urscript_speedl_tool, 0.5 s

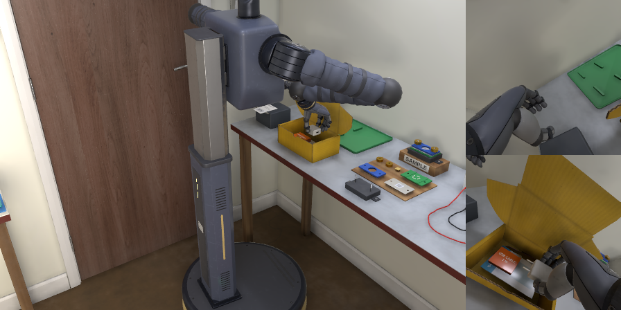R 280 802 1656, -5 99 9, 84 -1 54, 36, tips 15 23 124, 21 71 125, 4 77 125, -12 71 121, -28 72 109. L 221 749 1990, 7 99 -12, -84 0 -54, 40, tips 15 -19 124, 21 -75 125, 4 -75 125, -12 -75 122, -27 -77 109. Base. Camera 911, -2 48 88, 100 4 0

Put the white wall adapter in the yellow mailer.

speedl(in_tool([-0.002, 0.023, 0.043, 0.00, 0.00, 0.01]), a=5) # right
rq_move(197) # right
set_thumb([0.000, 0.000, 0.000]) # right
set_index([0.000, 0.000, 0.000]) # right
set_middle([0.000, 0.000, 0.000]) # right
set_ring([0.000, 0.000, 0.000]) # right
set_little([0.000, 0.000, 0.000]) # right
speedl(in_tool([0.000, 0.000, 0.000, 0.00, 0.00, 0.00]), a=5) # left
rq_move(147) # left
set_thumb([0.000, 0.000, 0.000]) # left
set_index([0.000, 0.000, 0.000]) # left
set_middle([0.000, 0.000, 0.000]) # left
set_ring([0.000, 0.000, 0.000]) # left
set_little([0.000, 0.000, 0.000]) # left
set_base([0.000, 0.000, 0.000])
